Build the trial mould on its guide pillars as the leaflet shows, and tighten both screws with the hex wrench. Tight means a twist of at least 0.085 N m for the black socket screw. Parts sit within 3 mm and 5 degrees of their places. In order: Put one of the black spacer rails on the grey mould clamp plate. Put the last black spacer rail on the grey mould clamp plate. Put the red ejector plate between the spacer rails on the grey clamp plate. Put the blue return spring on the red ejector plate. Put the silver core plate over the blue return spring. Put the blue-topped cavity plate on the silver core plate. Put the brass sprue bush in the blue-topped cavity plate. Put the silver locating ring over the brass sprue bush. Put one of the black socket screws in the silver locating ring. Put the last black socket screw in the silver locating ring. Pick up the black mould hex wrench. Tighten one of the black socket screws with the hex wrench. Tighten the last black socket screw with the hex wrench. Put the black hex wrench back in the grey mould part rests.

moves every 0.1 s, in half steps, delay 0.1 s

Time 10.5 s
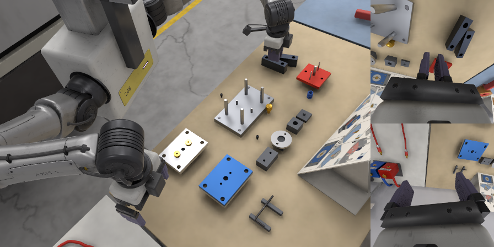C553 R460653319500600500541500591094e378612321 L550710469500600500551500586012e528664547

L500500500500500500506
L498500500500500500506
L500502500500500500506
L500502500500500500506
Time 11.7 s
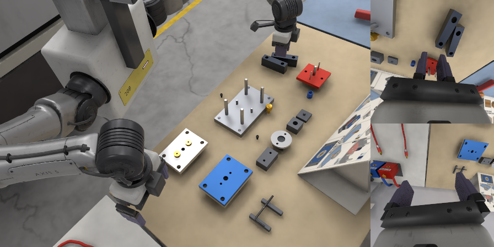C553 R460653319500600500541500591094e378612321 L561715481500600500544500590032e524667554

L558570561500486500500
L540562541500492500500
L522544520e498508502
L507522507
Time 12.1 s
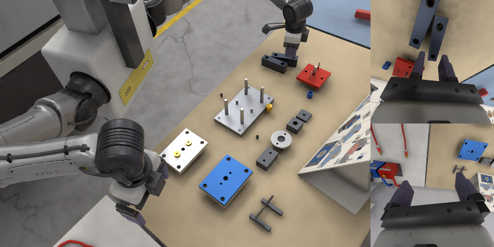C553 R460653319500600500541500591094e378612321 L570727491499600500538500593032e523671556

L502506502
L500502500
hold
hold
L500508498500498500500
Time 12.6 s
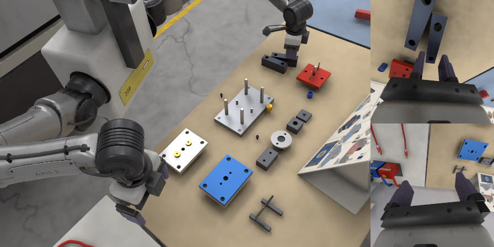C553 R460653319500600500541500591094e378612321 L571729491500600500538500593032e523671556

L498516498
L498522498
L498524500
L500524500
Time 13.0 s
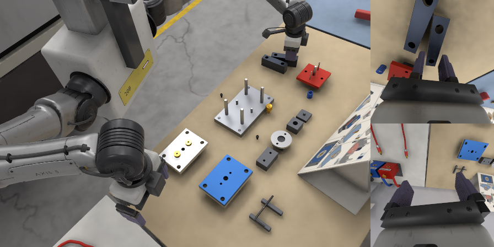C553 R460653319500600500541500591094e378612321 L570732491500600500537500593032e523672555

L500520500
L500514500
L500508500
L500504500
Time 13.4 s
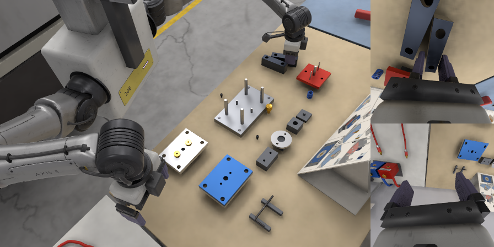C553 R460653319500600500541500591094e378612321 L570736491500600500537500593032e523673555

hold
L500500500500500500494
hold
hold
hold
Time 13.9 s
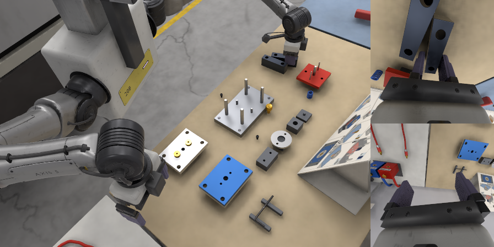C553 R460653319500600500541500591094e378612321 L570737491500600500537500593032e523674555

L500500500500500500494
hold
L500500500500500500494
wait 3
L500484500
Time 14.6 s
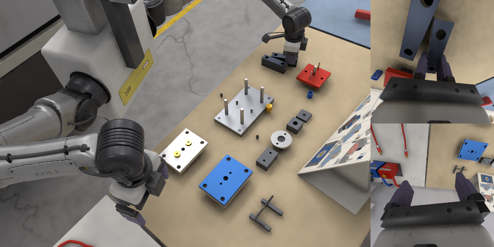C553 R460653319500600500541500591094e378612321 L570736491500600500537500593024e523674555

L500466500
L502444500
L502432498
L491438485500502500500
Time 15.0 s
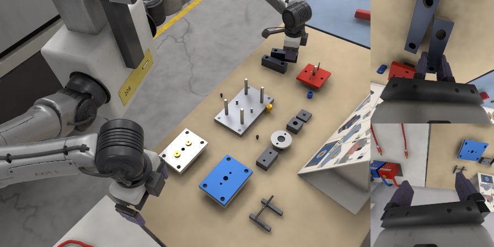C553 R459653319500600500541500591094e378612321 L570729491500600500537500593024e522672556

L475452468500506500500e507480491
L457454444500512500500e514480481
L443448423500518502500e521480468
L434446410500520502500e528478453
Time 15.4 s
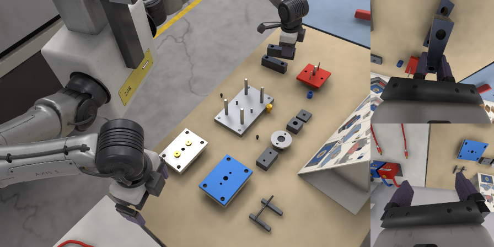C553 R459653319500600500541500591094e378612321 L561717479500600500545500590024e525667552

L429448406500520502500
L425458406500522502500
L427468406500522500500
L429484408500520500500
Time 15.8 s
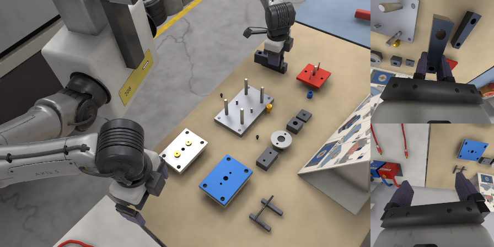C553 R459653319500600500541500591094e378612321 L548709462500600500556500583024e530664543

L434494414500520502500
L450500436500514502500e520496438
L468502459500510502500e512494459
L486500481
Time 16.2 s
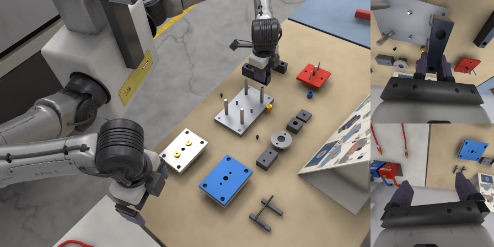C553 R459653319500600500541500591094e378612321 L535709445500600500566500575024e536663527

hold
hold
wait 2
L502500500502502500500
L500504498
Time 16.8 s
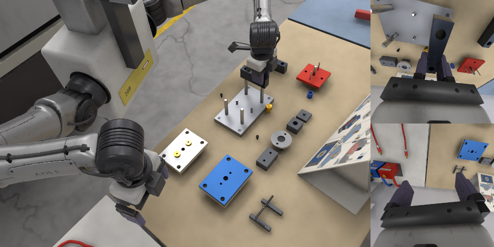C553 R459653319500600500541500591094e378612321 L534709444500600499567501574024e537663526

L500508498
L500512498
L500514500
L500518500502500502500
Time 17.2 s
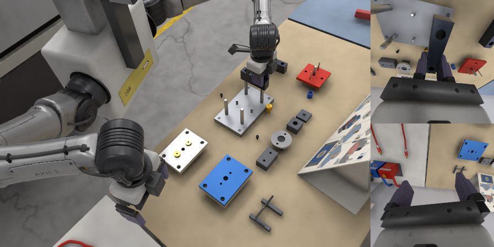C553 R459653319500600500541500591094e378612321 L534711444500600500568500574024e537664525

L500530500
L500542500
L500550500
L500552500
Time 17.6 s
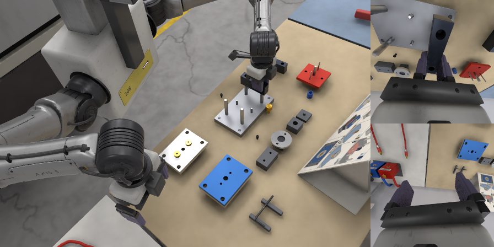C553 R460653319500600500541500591094e378612321 L534719444500600501568500574024e537668525

L500548500
L502538500
L502526500e500508500
L500514500e500502502
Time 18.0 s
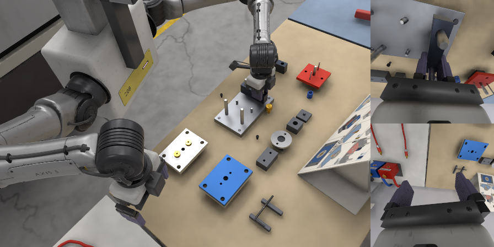C553 R459653319500600500541500591094e378612321 L534731444500600501568500574024e537674524

L500504500
hold
hold
L500496500
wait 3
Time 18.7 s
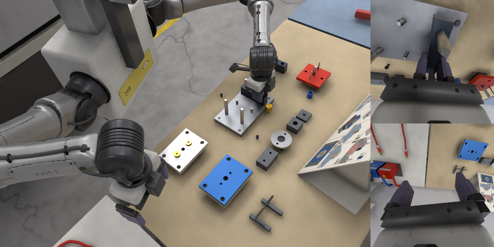C553 R459653319500600500541500591094e378612321 L534731444500600501568500574024e537674524

L500500500500500500514
L500500500500500500512
hold
hold
L500498500
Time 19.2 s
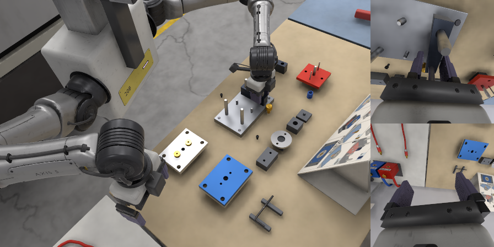C553 R460653319500600500541500591094e378612321 L534731444500600500568500574037e537674524

L500490500
L500474500
L500450502
L502434502500500500508
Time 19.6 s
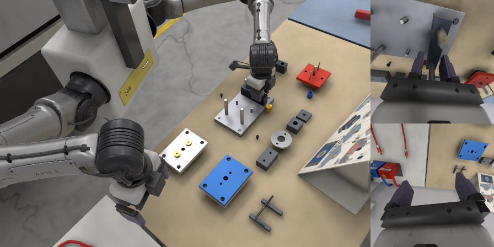C553 R460653319500600500541500591094e378612321 L534728444500600501568500574036e537673524

L502430504
L507444515
L518468539
L528490564500498500500e480490562
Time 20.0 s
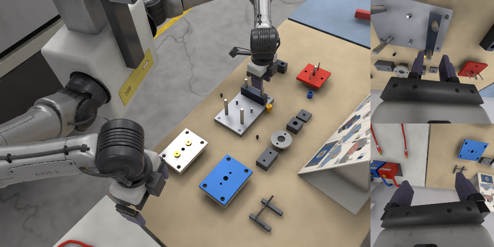C553 R460653319500600500541500591094e378612321 L536714448500600500568500574044e536666529

L538506589500496500500e469498583
L545520602500496500500e460506592
L548532608500496500500e452512595
L548540606e453516581
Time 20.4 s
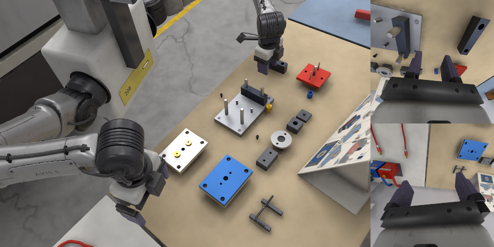C553 R460653319500600500541500591094e378612321 L544717466500600500566500575044e530666543

L545544600500496500500e454514570
L538540583
L525532558
L515524533
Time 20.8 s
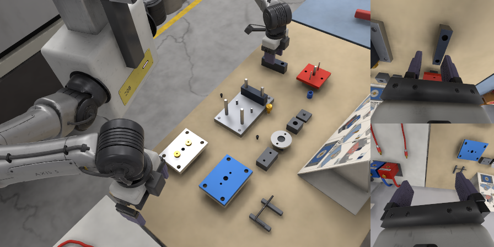C553 R460653319500600500541500591094e378612321 L553726487500600500564501577044e519670560

L507514513500498500500
hold
hold
L500508500502500498500
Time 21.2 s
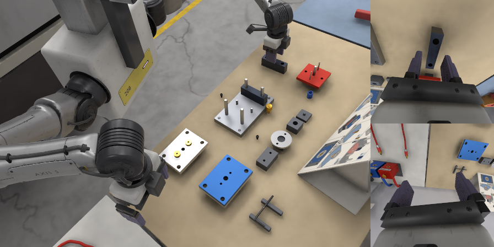C553 R460653319500600500541500591094e378612321 L554728488500600500564501577044e518670561

L502518500
L500526500
L500532500
L500530500
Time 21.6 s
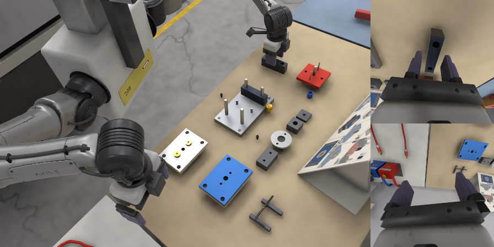C553 R460653319500600500541500591094e378612321 L554733488501600500564499577044e519672560

L500526500
L500518500
L500510500
hold
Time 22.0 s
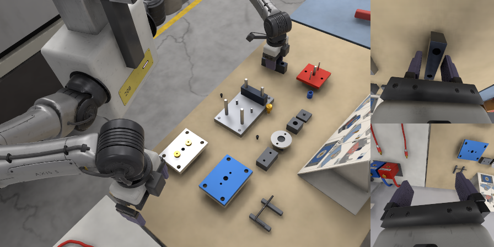C553 R460653319500600500541500591094e378612321 L554737488500600500564499577044e519674560

hold
L500500500500500500496
hold
hold
L500500500500500500496
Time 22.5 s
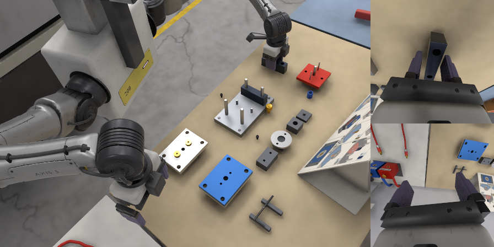C553 R460653319500600500541500591094e378612321 L554737488501600500564499577040e519674560

hold
L500500500500500500496
hold
L500500500500500500496
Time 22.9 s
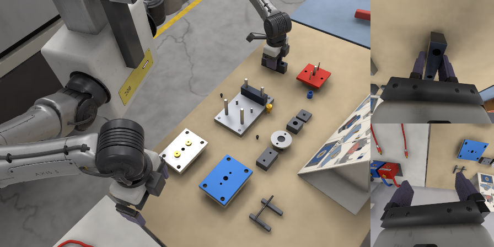C553 R460653319500600500541500591094e378612321 L554737488501600500564499577032e519674560

hold
L500500500500500500496
hold
L500500500500500500496
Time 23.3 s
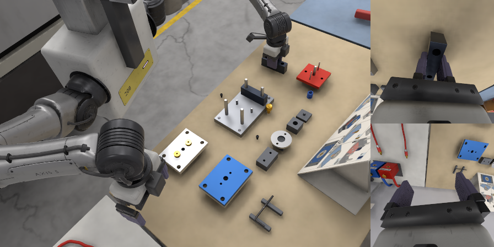C553 R460653319500600500541500591094e378612321 L554737488501600500564499577024e519674560

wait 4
L498488496
L493474491
L481448472
L467422451500502500500e518472478
